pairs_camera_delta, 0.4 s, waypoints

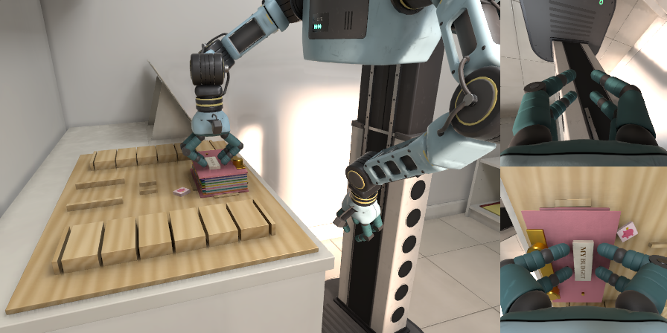R -87 0 819, 2 94 34, -96 11 -26, 31, tips 19 -24 109, 19 24 109, -19 24 109, -19 -23 109. L 275 159 894, 13 67 73, -63 -51 59, 19, tips 19 18 131, 19 -18 131, -19 -18 131, -19 18 131. Base. Camera 1140, -2 -94 -34

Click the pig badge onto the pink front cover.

R: position x=-22 y=-2 z=+6 rotation rx=+0.1 ry=+0.1 rz=-0.1 grip=-1 thumb thumb_x=+0 thumb_y=+1 thumb_z=+0 index index_x=+0 index_y=+0 index_z=+0 middle middle_x=+0 middle_y=+0 middle_z=+0 ring ring_x=+0 ring_y=+0 ring_z=+0 | L: position x=+0 y=+0 z=+0 grip=+1 thumb thumb_x=+0 thumb_y=+0 thumb_z=+0 index index_x=+0 index_y=+0 index_z=+0 middle middle_x=+0 middle_y=+0 middle_z=+0 ring ring_x=+0 ring_y=+0 ring_z=-1 | base forward=+0 left=+0 turn_left=+0.0
